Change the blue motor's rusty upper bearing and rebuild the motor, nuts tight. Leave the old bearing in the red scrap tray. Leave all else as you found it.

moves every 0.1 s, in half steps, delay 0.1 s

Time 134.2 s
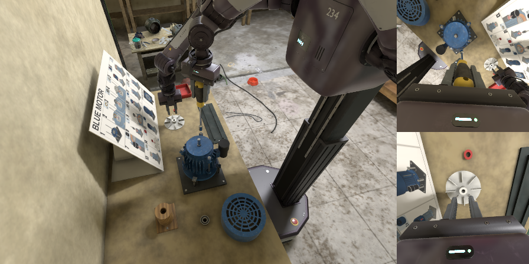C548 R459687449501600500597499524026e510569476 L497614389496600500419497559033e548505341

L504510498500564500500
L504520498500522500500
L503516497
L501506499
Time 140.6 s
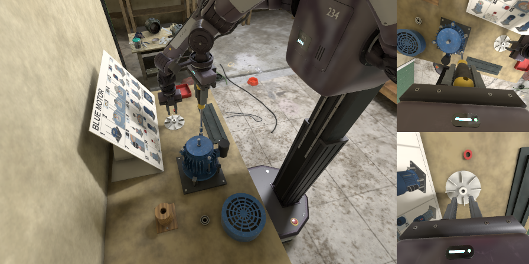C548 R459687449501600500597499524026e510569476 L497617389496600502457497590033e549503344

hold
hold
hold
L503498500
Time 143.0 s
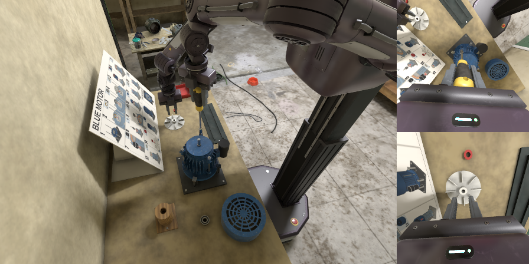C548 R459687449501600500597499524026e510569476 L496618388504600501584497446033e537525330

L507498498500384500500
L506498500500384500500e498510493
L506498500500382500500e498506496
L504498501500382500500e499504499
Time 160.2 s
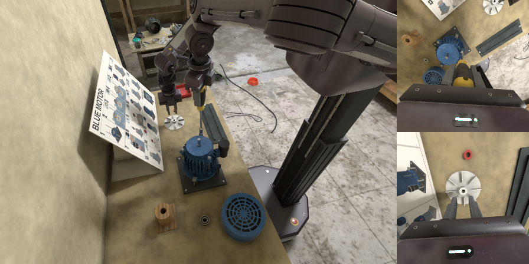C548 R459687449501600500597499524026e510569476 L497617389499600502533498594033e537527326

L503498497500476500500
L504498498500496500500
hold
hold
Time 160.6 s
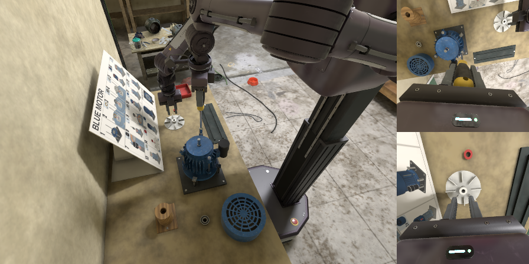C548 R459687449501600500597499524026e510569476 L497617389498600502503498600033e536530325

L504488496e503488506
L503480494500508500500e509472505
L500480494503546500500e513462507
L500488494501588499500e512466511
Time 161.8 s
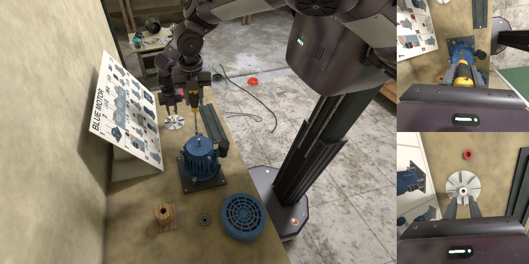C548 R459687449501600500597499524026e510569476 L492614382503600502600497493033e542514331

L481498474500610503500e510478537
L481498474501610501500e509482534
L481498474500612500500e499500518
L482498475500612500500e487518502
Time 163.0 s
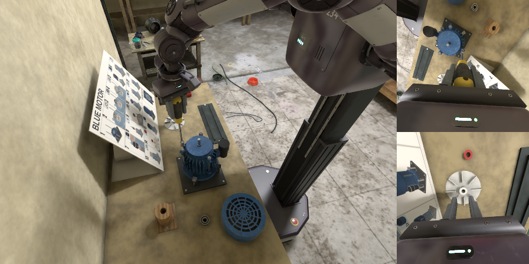C548 R459687449501600500597499524026e510569476 L479614369499600496414497449033e542514333

L501498496500612500500e498504493
L503498497500610500500
L504502498500610500500e503492508
L506506500500604500500
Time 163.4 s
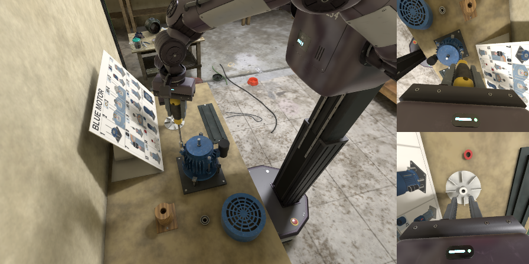C548 R459687449501600500597499524026e510569476 L479614368496600498405497530033e542513331

L506516500501564499500
L506520497500522500500
L504514496
L503504497
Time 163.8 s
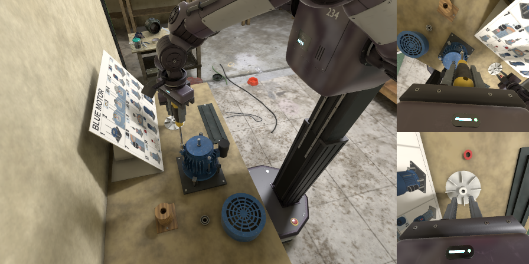C548 R459687449501600500597499524026e510569476 L479617369496600500431497572033e543512332

hold
hold
L503498500500452500500
L503498500500402500500
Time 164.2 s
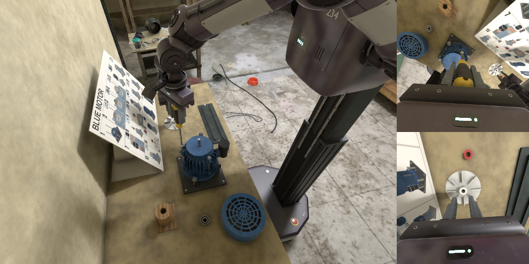C548 R459687449501600500597499524026e510569476 L479618368496600500431497572033e543513332

L503498497500384500500
L503498497500384500500
L503498497500382500500
L504498496500382500500
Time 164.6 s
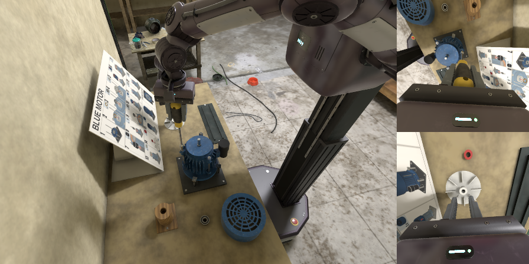C548 R459687449501600500597499524026e510569476 L479618368497600498401497512033e540519330

L504498496500384500500
L503498497499384501500
L503500497500382500500e489526506
L504500498500382500500e493516507
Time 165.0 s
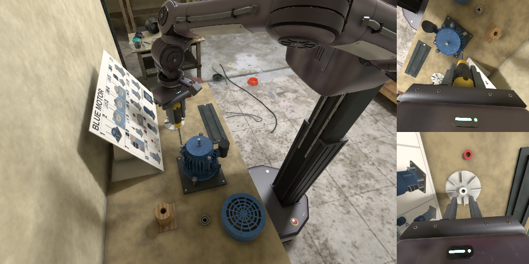C548 R459687449501600500597499524026e510569476 L478618368501600496437497422033e537526328

L506498500500382500500e495510509
L504496501499384501500e497504509
L504498498499384501500e497504506
L506498500500382500500e497508500
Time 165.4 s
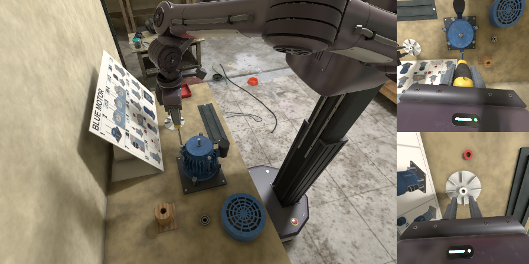C548 R459687449501600500597499524026e510569476 L478618368503600498521497402033e536527328

L507498498500382500500e498508496
L506498497500382500500e498514490
L507498496500382500500e500510489
L508498497500382500500e500512489
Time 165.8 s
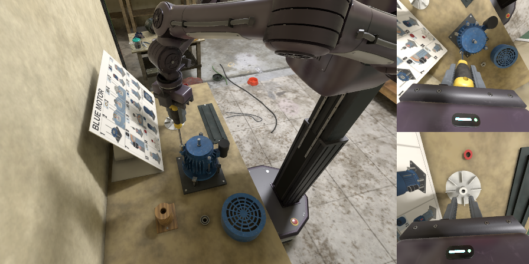C548 R459687449501600500597499524026e510569476 L479618368503600501589497455033e536529325

L506498497500382500500e500508492
L506500497500382500500e498510493
L503498497500382500500e500506494
L503498497500382500500e500504497
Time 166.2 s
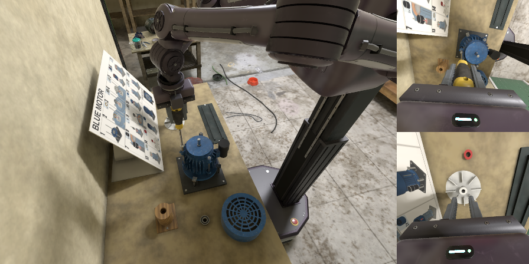C548 R459687449500600500597499524026e510569476 L479618368501600503591497542033e537530322

L503498497500384500500e499504499
L504498498500384500500e497502503
L503498500500382500500
L501498499500390500500e493520504
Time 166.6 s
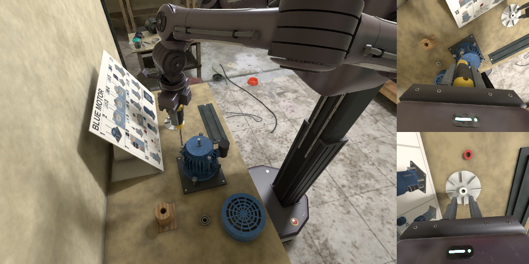C548 R459687449501600500597499524026e510569476 L479618368498600503525498597033e537530320

L501498499500430500500
hold
L504498498
L506498497501500501500
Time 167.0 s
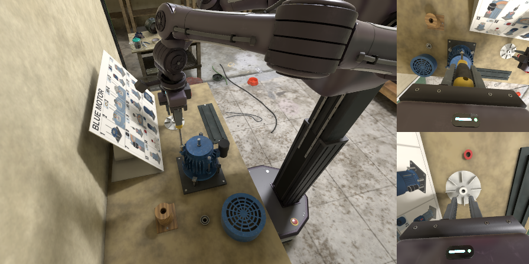C548 R459687449501600500597499524026e510569476 L479618368497600501472498596033e536532320

hold
L504498498
hold
L503488500
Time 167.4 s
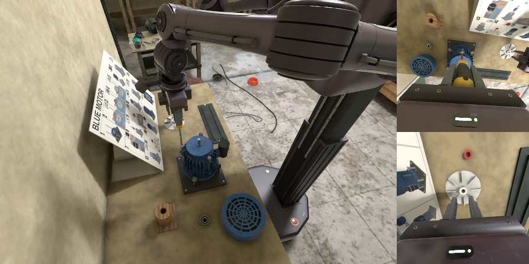C548 R459687449501600500597499524026e510569476 L479618368497600502472497596033e537532319

L503478500500508500500e502478516
L504480498500546500500e506466517
L506488497500586500500e505470518
L504494496500604500500e503476520
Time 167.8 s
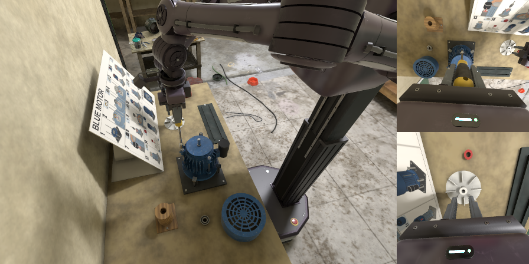C548 R459687449501600500597499524026e510569476 L479615368497600502487497599033e538528320

L503496497500608500500
L503498497500608500500
L503498497500608500500
L503496497500610500500
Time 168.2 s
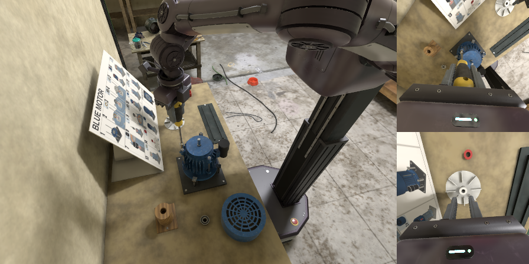C548 R459687449501600500597499524026e510569476 L479615368500600504562497578033e539523324

L504496498499610501500
L504498498500608503500
L504498498500608500500
L503498497500608500500e498496526
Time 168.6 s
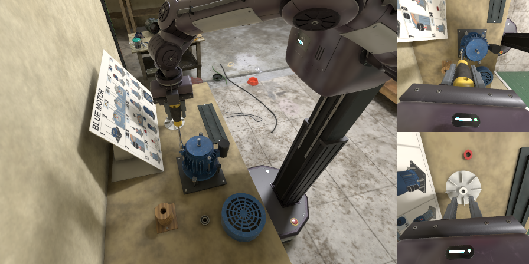C548 R459687449501600500597499524026e510569476 L479615368502600502599498517033e540518328

L501498496500608500500e493508516
L503500497500610500500e493510513
L504498498500610500500e495506514
L503498500500608500500e496504513
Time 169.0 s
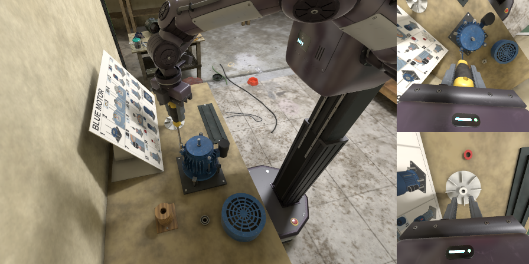C548 R459687449501600500597499524026e510569476 L478615367504600500572497431033e540517332

L503496500500610500500e496504513
L504498498500610500500e497504509
L504498498500608500500e499502507
L504498498501608499500e499500507
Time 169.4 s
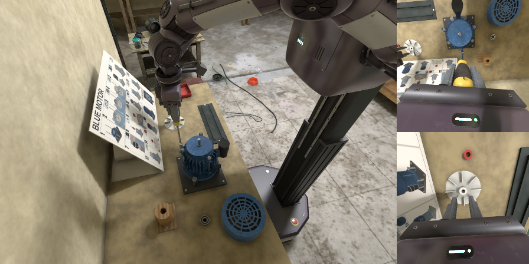C548 R459687449501600500597499524026e510569476 L478615368502600497498497400033e540517333

L504498498501610499500e499502504
L503498500501610501500e499502501
L504498498501610501500e500500500
L504498498500608500500e499502499
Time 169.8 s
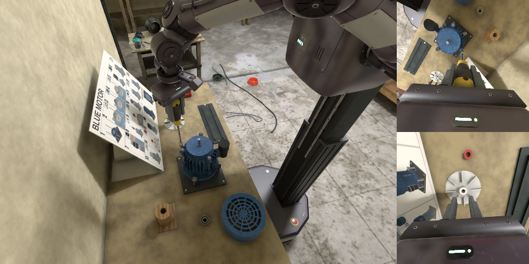C548 R459687449501600500597499524026e510569476 L478615368500600496432498427033e541516333

L504498498500608500500e497504497
L504498498500610500500e497506494
L504498498500610500500
L506498497500608500500
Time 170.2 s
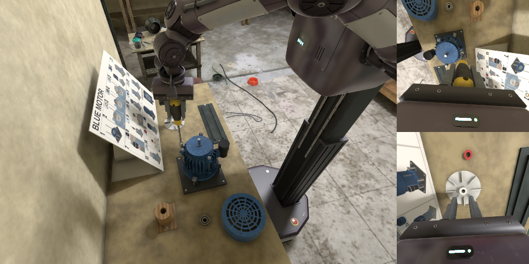C548 R459687449501600500597499524026e510569476 L478615368497600498401497511033e541515330

L504498498500602500500
L504510498500564500500
L504520498
L504516498
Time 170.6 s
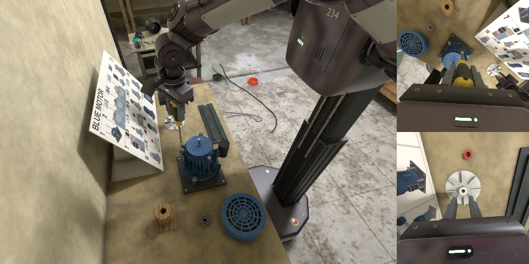C548 R459687449501600500597499524026e510569476 L478615368497600500428498570033e543511333

L503504497500500500500
hold
hold
hold
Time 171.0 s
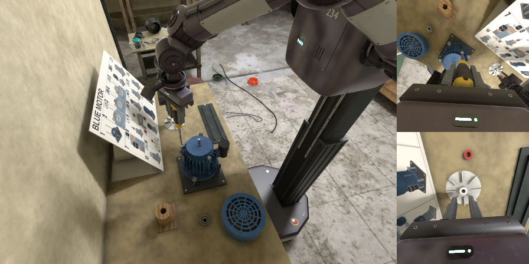C548 R459687449501600500597499524026e510569476 L478618368497600500431498573033e543512333

hold
L503498497500450500500
L501498499500400500500
L501498499500384500500
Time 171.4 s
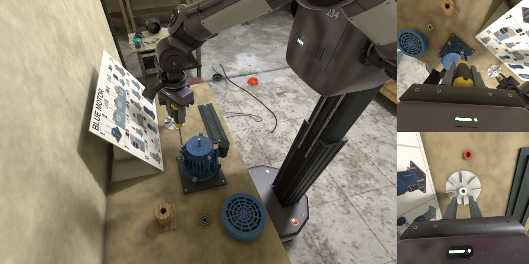C548 R459687449501600500597499524026e510569476 L479618368497600500428498569033e542513332

L503498497500384500500
L503498497499384501500
L504498498499384501500
L504498498500384500500
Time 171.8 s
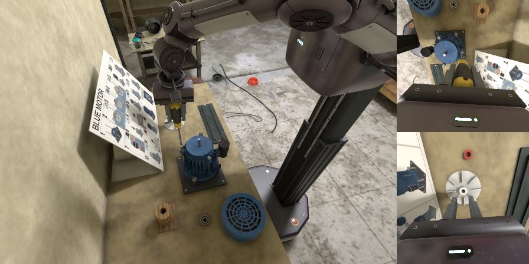C548 R459687449501600500597499524026e510569476 L478618368498600497401498489033e539520329

L506498497501382501500
L506500497500382500500e489528500
L504500496500382500500e492514512
L504498498500384500500e496508510
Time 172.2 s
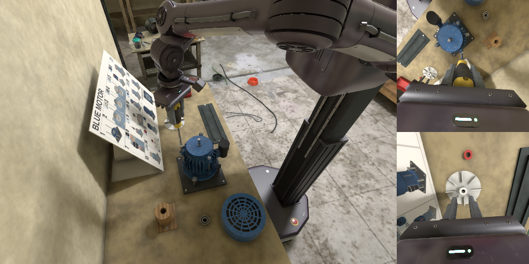C548 R459687449501600500597499524026e510569476 L478618368501600497456498410033e537526327

L503496500499384501500e497508506
L504498498499382501500e496508504
L506498497500382500500e497508500
L506498497500382500500e499506499
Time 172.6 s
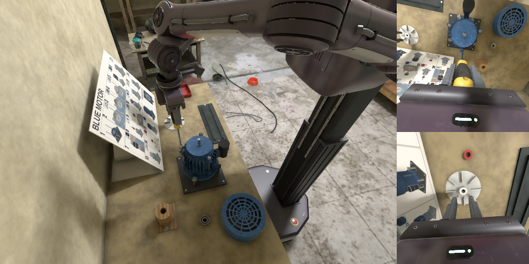C548 R459687449501600500597499524026e510569476 L478618368503600498532497405033e536527327

L504498498500382500500
L504498498500382500500e498512493
L506498497500382500500e500506494
L504496498500382500500e500504494
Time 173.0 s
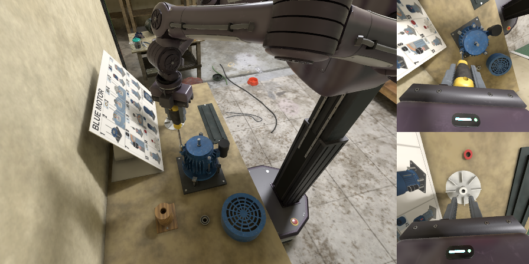C548 R459687449501600500597499524026e510569476 L478618368503600502597497476033e536529324

L506498500500384500500
L506498500500386500500e497512494
L504500498500386500500e500504497
L504498498500386500500e500502500
